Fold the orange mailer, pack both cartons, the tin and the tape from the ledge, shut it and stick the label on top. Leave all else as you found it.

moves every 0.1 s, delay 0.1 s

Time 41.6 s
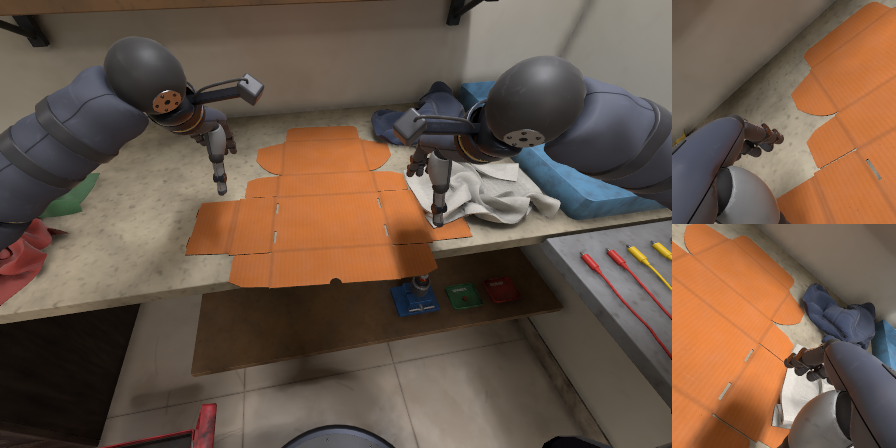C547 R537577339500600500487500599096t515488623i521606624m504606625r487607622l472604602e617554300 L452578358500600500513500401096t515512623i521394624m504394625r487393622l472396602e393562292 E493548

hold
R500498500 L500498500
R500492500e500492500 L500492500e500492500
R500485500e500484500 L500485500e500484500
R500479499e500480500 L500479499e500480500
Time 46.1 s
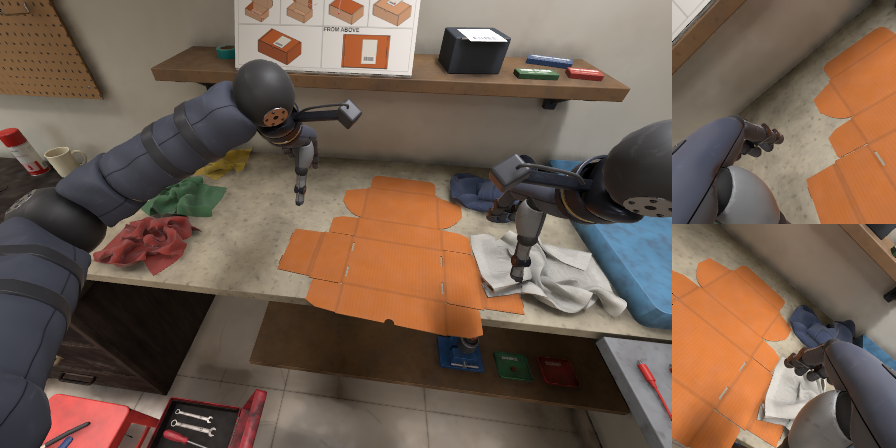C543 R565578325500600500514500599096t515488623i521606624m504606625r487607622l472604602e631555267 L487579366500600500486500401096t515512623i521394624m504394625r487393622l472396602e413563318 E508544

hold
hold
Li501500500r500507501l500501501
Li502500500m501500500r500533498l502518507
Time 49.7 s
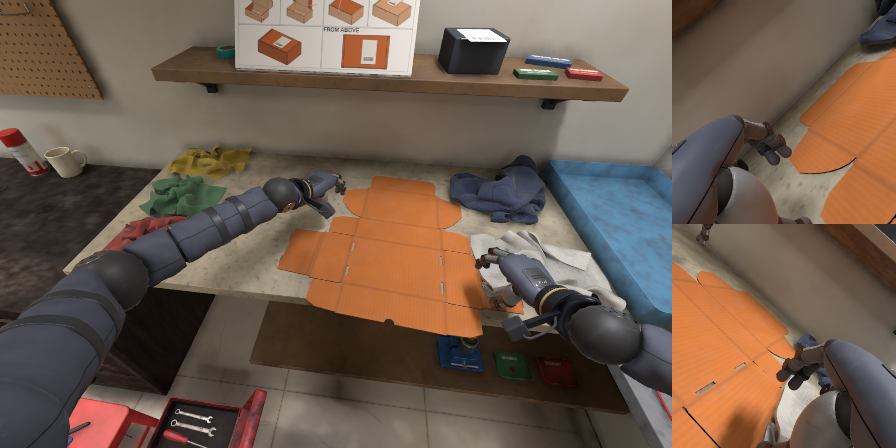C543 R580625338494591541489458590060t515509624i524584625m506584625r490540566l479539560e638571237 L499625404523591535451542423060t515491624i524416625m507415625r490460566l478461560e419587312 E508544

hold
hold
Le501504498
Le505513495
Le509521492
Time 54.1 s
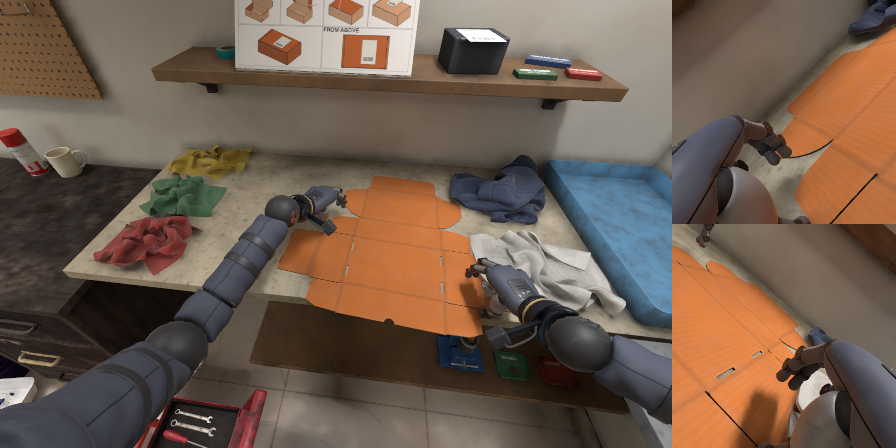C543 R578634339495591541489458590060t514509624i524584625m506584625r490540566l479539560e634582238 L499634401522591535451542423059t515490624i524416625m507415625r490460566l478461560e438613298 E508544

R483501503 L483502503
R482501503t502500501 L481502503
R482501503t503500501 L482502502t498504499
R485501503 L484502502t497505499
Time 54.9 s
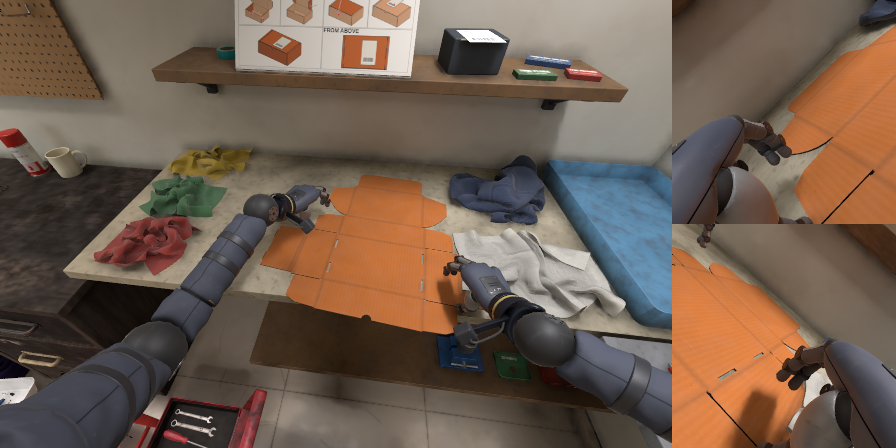C543 R566634341495591541488458590060t514509625i524584625m506584625r490540566l479539560e630589243 L488634403523591535451542423060t516491624i524416625m507415625r490460566l478461560e431612297 E508544

hold
hold
hold
Rt503499499
R500493501t501504500i500495500m500495500 L500499501500501500500t497503500
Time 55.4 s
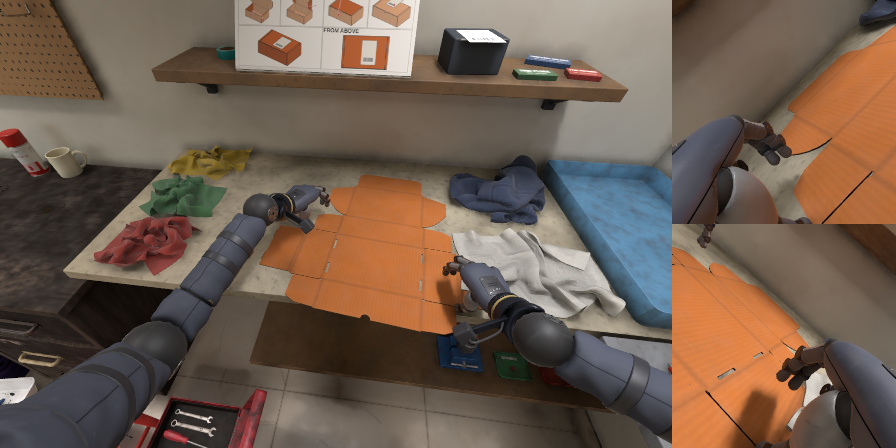C543 R566634341495591541488458590060t515509625i524584625m506584625r490540566l479539560e630589244 L488634403523591535451542423061t515491624i524416625m507415625r490460566l478461560e430612297 E508544

R500479502t500505500 L502493503
R508472511496504501500t498505500i500495500m500495500 L504489500500501500500
R520476525487510503500t499504500i500496500m500496500 L507490492501501500500t501499500
R529485537481515505500t499504500 L508495486t502497500
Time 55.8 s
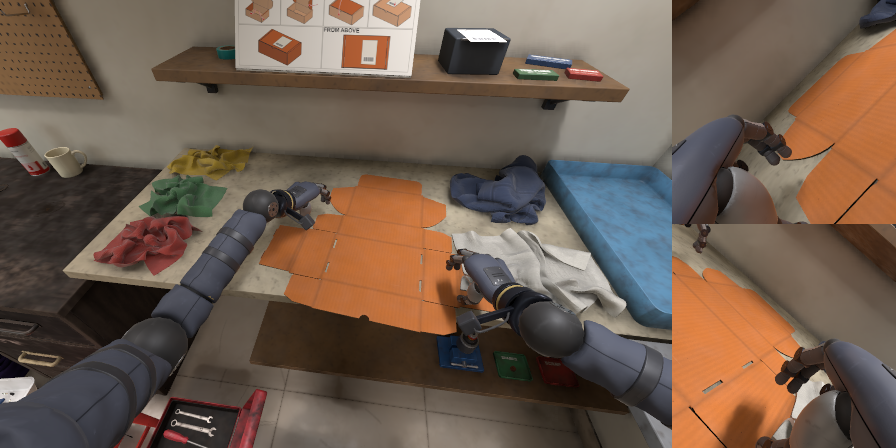C543 R569626344495593537493463593050t515514624i524579625m506579625r490540566l479539560e631584249 L489631402523591535450542424063t513494624i524416625m507415625r490460566l478461560e431612297 E508544

R532494542479517506500t500510499i500495499m500495499r500500499l500500499 L507500486
R528504539480515506500t500502500i500499500m500499500r500500499 L505504489
R523514531484512505500m500501500r500500499 L503508493
R516522520489509503500r500500501e488502521 L502508496
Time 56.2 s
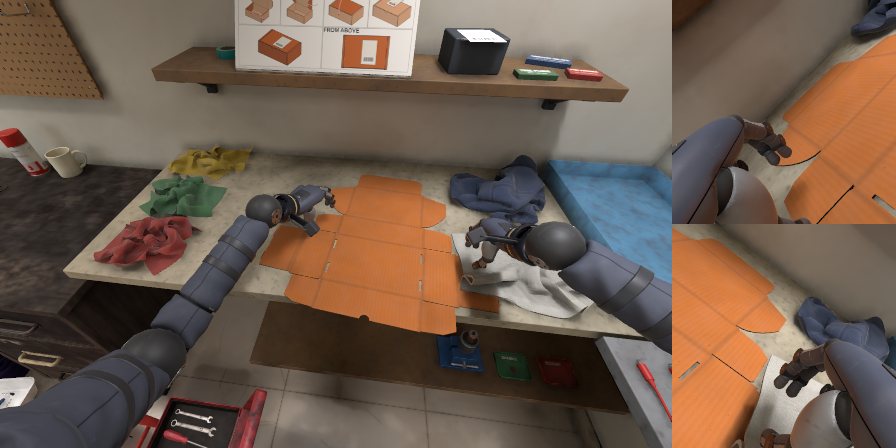C543 R581624358493599511516490598039t515520624i524575625m506575625r490540566l479539559e626583262 L492631397523591535450542424061t514491624i524416625m507415625r490460566l478461560e430614294 E508544

R507527508r500500501l500500501 L501507498
R502525501 L500504500
R500520499 Lt501500500
R500513500500500500500t500505500i500495500m500496500
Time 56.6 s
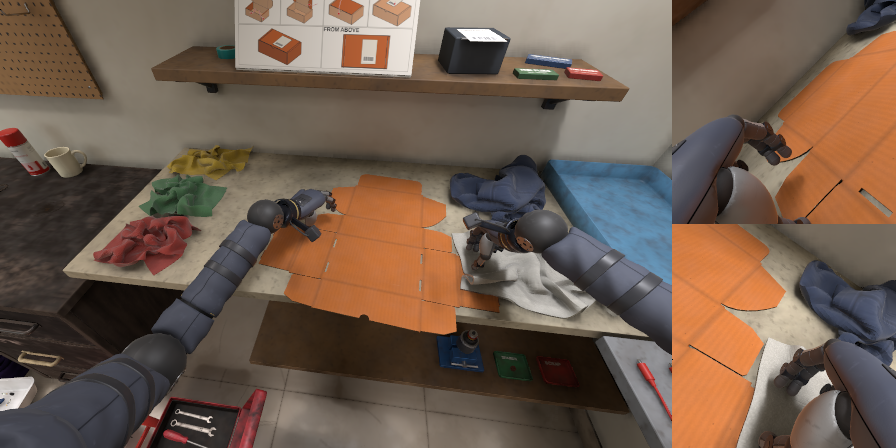C543 R585634364490600502523500597044t515518624i524576625m506576625r490540566l478539560e622585267 L492633396523591535450542424060t514490624i524416625m507415625r490460566l478461560e431615293 E508544

hold
Ri500495500m500496500
Rt500505500i500495500m500495500 L501503501t501502500
Rt500506500i500495500 Lt502502500
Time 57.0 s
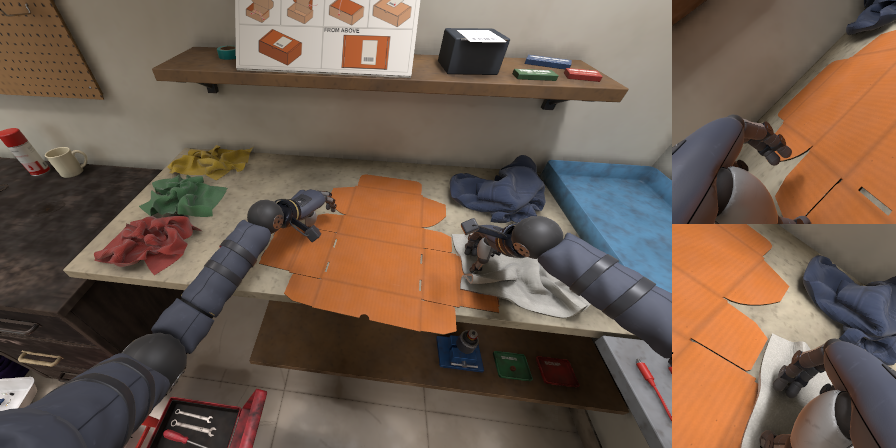C543 R585637364490599502523500597039t515519625i524572625m506574625r490540566l478539560e622586268 L492633396523591535450542424059t514490624i524416625m507415625r490460566l478461560e431615294 E508544

Ri500495500m500495500
Rt500507500i500494500m500495500
Rt500507499i500494500m500495500 Lt502503500
Rt500508499i500494499m500495500
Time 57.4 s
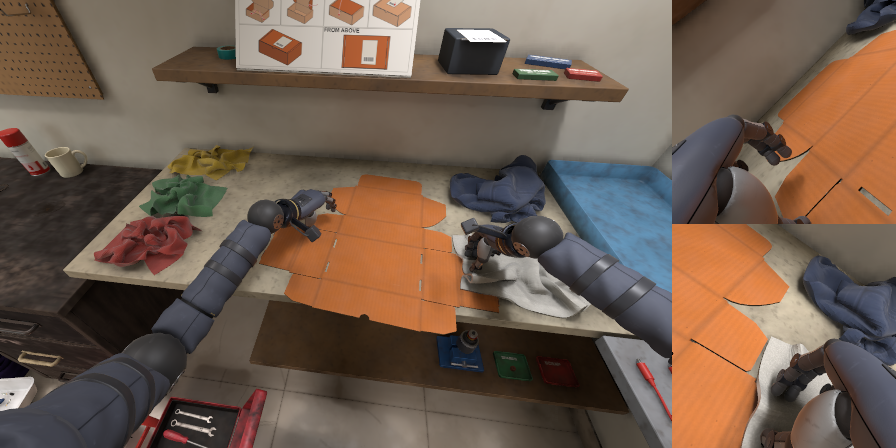C543 R585636364490599502523500597029t515522625i524565626m506568625r490540566l478539560e622586268 L492633396523591535450542424059t514490624i524416625m507415625r490460566l478461560e431615294 E508544

Ri500493499m500495500
Rt500505500i500494500m500495500
R500505499t500505500m500499500
Rt500505500i500495500
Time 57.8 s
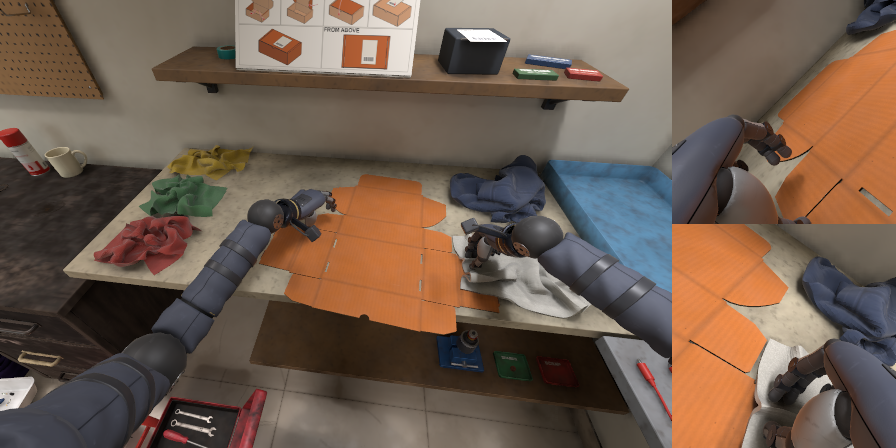C543 R585636364490600503523500597018t515528625i524558626m506565626r490540566l478539560e622586268 L492633396523591535450542424060t515490624i524416625m507415625r490460566l478461560e431615294 E508544

Rt500506500i500494500
Rt500506500i499493500 Lt503503501
Rt500506500i499492499
Rt500507499i499492498
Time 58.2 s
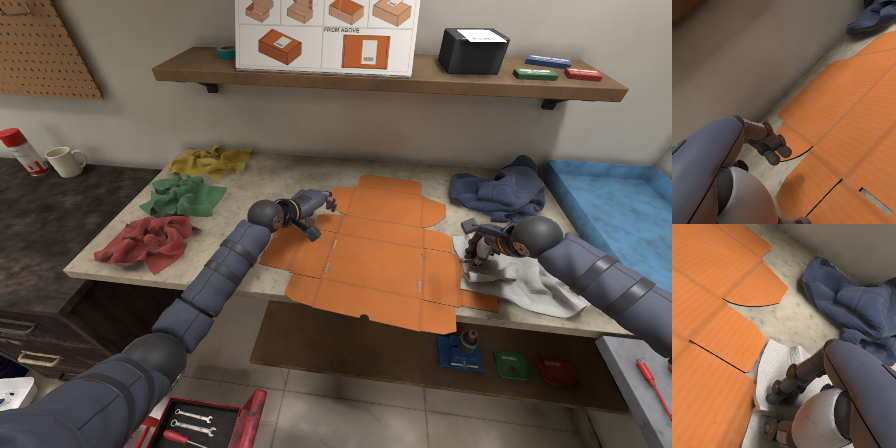C543 R585636364490599503523500597013t515532625i525554627m506565625r490540566l478539560e622586268 L492633396523591535450542424060t515490624i524416625m507415625r490460566l478461560e431615294 E508544

Rt500508499
Rt502518494i497491497m500493498r500500498l501500499 Lt503504500
Rt504533485i494484493m499485494r500500497l501500497
Rt506543475i492477488m499480490r500500497
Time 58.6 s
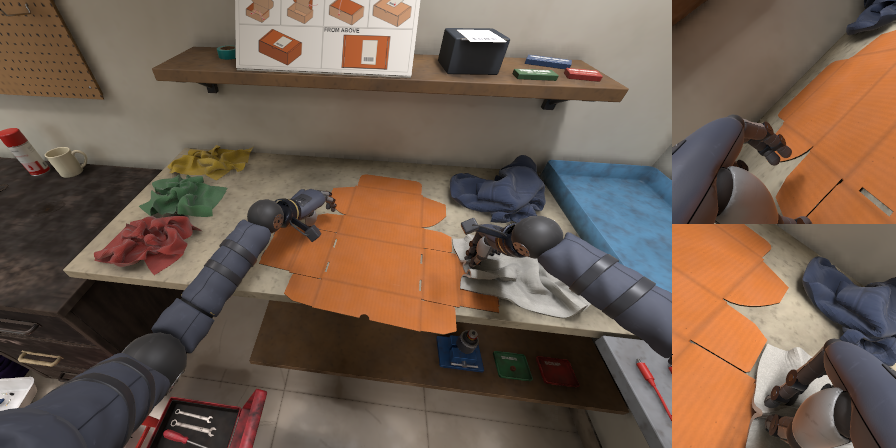C543 R585636364490599502523500597007t515535625i525550626m506563625r490540566l478539560e622586268 L492633396523591535450542424060t515490625i524416625m507415625r490460566l478461560e431615294 E508544

Rt506542476i491477488r500500497l501500497
R503500499m499487494r500500497
R506494498m499488494r500500497l501500498
R510489498t507539477m499487494r500500497l500500498
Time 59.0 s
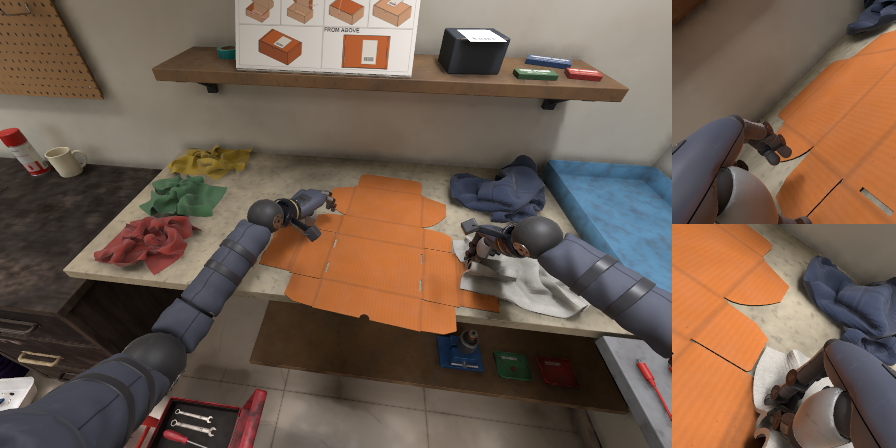C543 R585636364490599502523500597000t514540623i525551626m506556622r490540562l479539556e622586267 L492633396523591535450542424060t515490625i524416625m507415625r490460566l478461560e431615294 E508544

R514488497l500500498
R516491497t507539477r500501497l500500498 Lt503504499
R517495497m501487493l500501498
R518497496
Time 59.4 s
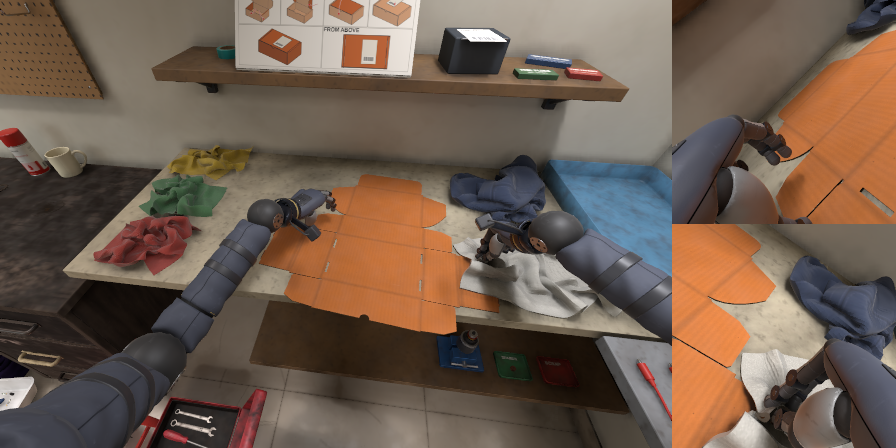C543 R591632362490600502523500597000t513541623i525550626m504556622r490540559l479539553e625583265 L492633396523591535450542424060t515491624i524416625m507415625r490460566l478461560e431615294 E508544

R519498495r500501499l500501499
R518498496l500501499
R518498496r499501499 Lt503503501
R517499496r499501499l500501499
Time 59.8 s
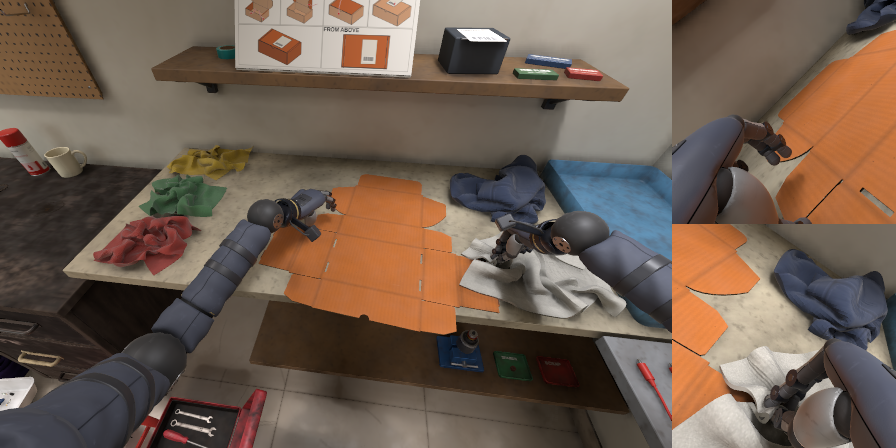C543 R599631360490600502523500597000t513541623i525550626m505556622r490541557l478541552e629580260 L492633396523591535450542424061t515491624i524416625m507415625r490460566l478461560e431615294 E508544

R517502496
R515507496r500501499
R512511497 Lt502503500
R507510499
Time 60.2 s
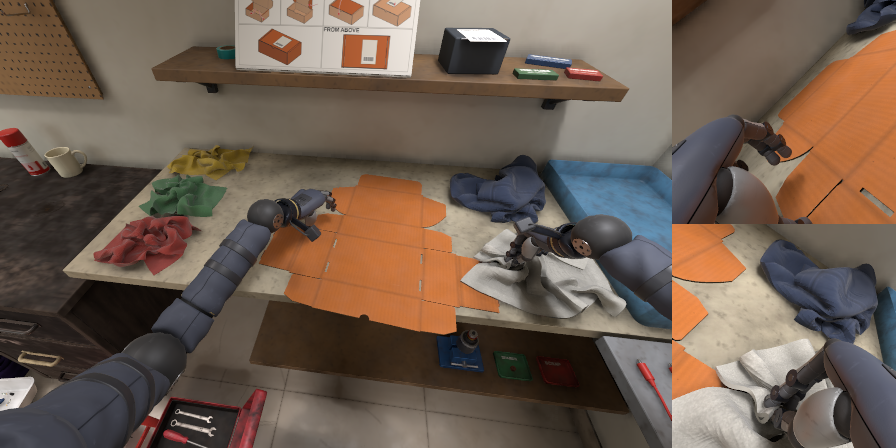C543 R606632358490600502523500597000t513541623i525550626m505556622r490542556l478542551e630580257 L492633396523591535450542424060t515491624i524416625m507415625r490460566l478461560e431615294 E508544

R503505500r500501500
hold
R500501500
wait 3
R500502500
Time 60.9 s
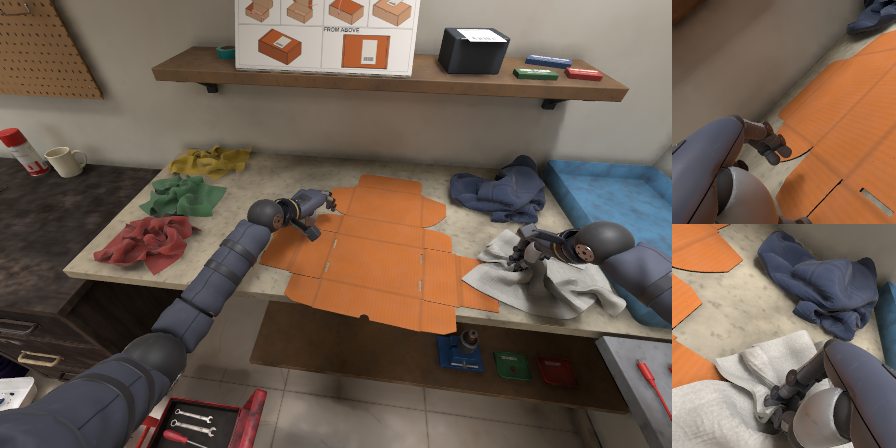C543 R608634358490600502523500597000t513541623i525550626m505556622r490543556l478542551e630580256 L492633396523591535450542424060t515491624i524416625m507415625r490460566l478461560e431615294 E508544

hold
R500501501
hold
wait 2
R500500499
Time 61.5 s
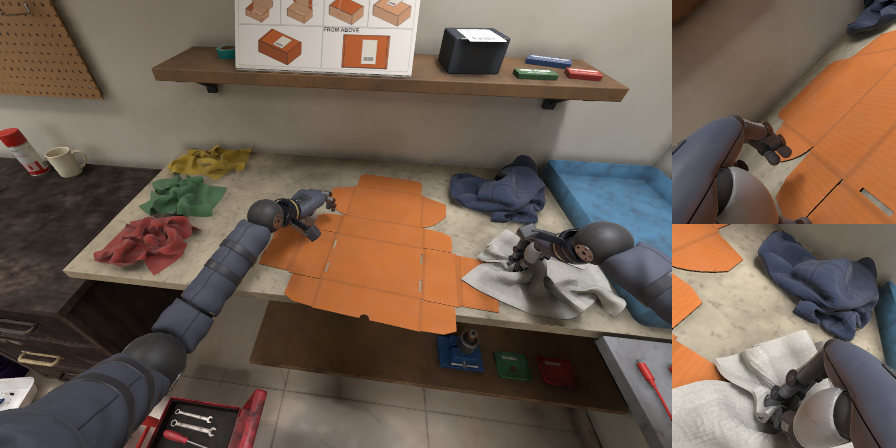C543 R608634358490600502523500597000t513541623i525550626m505556622r490543556l478542551e630580256 L492633396523591535450542424060t515491624i524416625m507415625r490460566l478461560e431615294 E508544

R499498498t506531484i493483491m500490495r500499502l500499501
R499491499t503507496i498501498m501502500r500500504l501498505e503493499
R499482501501500500500t502480501i500522501m501518503r500498505
R495474507503498499500t502467501i500532500m501526503r500498507l501499506
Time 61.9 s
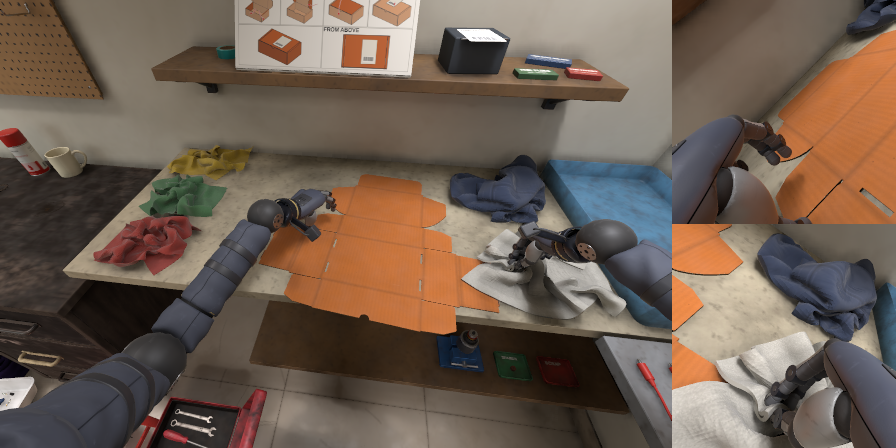C543 R607630358490599503524500597005t514539623i525557626m506562623r490542560l479540555e631578256 L492633396523591535450542424060t515491624i524416625m507415625r490460566l478461560e431615294 E508544

R487471513506496498500t501464501i499527499m500527502
R476476523510492497500t500482500i498516498m500513500r500499503l500500503
R468486530514489496500t500496500i499505500m500503500r500500502 L500502500
R465492534516489495500t500502500 L500496501
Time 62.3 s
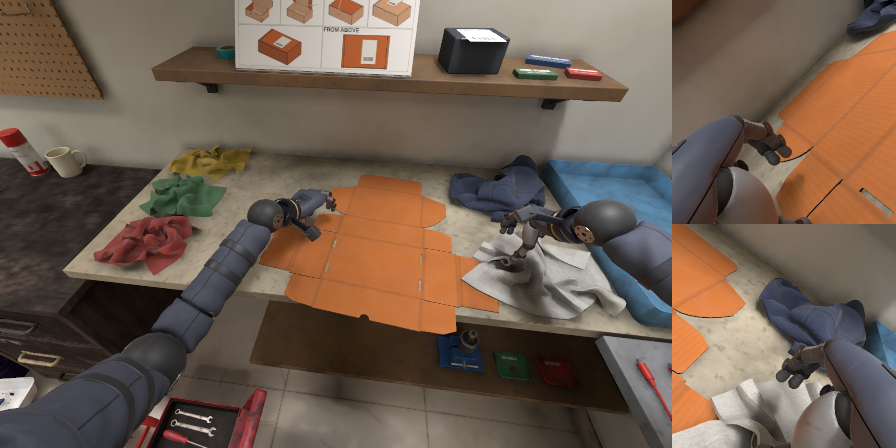C543 R600621365493599513514488598063t515507624i524585625m506586625r490540565l479539559e630577259 L492633396523591535450542424060t515491624i524416625m507415625r490460566l478461560e431615294 E508544

R466495533516489495500i500499500m500499500r500500501 L499490502
R469498529515489496500 L496487508t499500500
R472502524513491497500 L493489514t498498500
R478511517509493498500 L492493517500501500500
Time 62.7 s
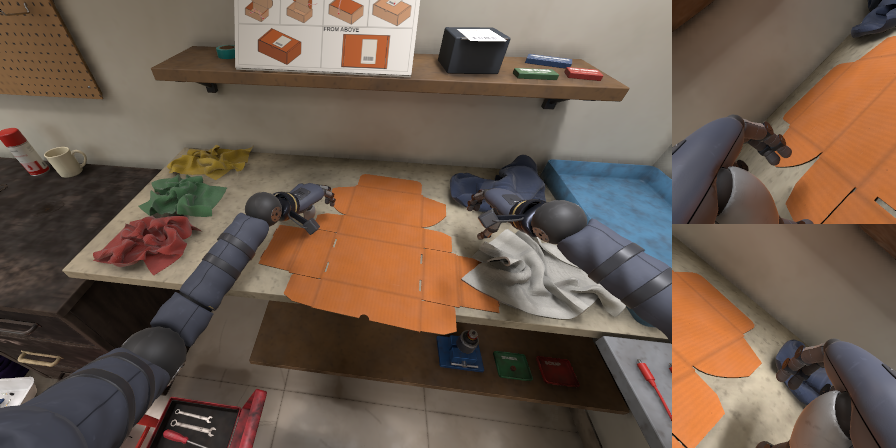C543 R585619380496594535497465594060t515509624i524584625m506585625r490540566l479539559e624583267 L491629399523591535450542424063t516493624i524416625m507415625r490460566l478461560e430614295 E508544

R484518510506496498500 L492497516t499498500
R490519503504498499500 L493499514
R495517499e496507499 L495500511
R498518498 L497508506
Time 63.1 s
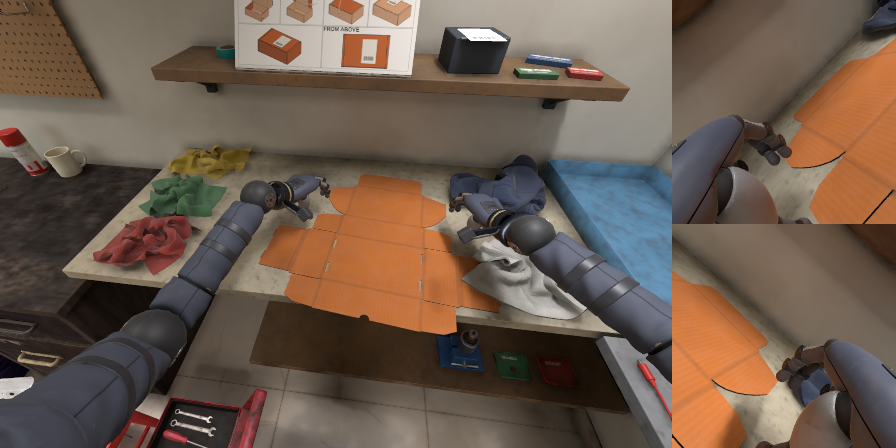C543 R579626384496591542490458590060t515509624i524584625m506585625r490540566l479539559e619590269 L488628405523591535449542425061t515491624i524416625m507415625r490460566l478461560e430609300 E508544

R499520499 L499517502
R500517500 L500518500
R500511500 L500512500
R501505500 L500506499
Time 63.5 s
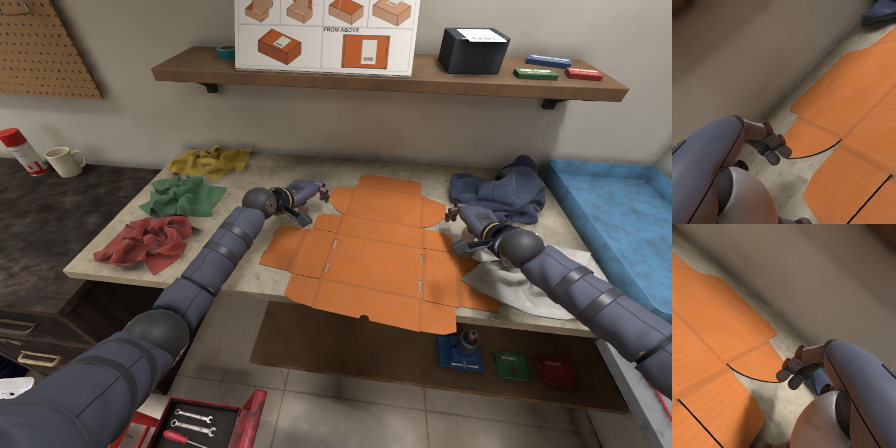C543 R579634383495591542490458590060t515509624i524584625m506585625r490540566l479539559e617593268 L487634406524591535449542425060t515491624i524416625m507415625r490460566l478461560e431609300 E508544

L500504499
hold
Lt501502500
R500502500t499499500
R498502499 L502504497t501502500
R495502498 L503504495t501503500
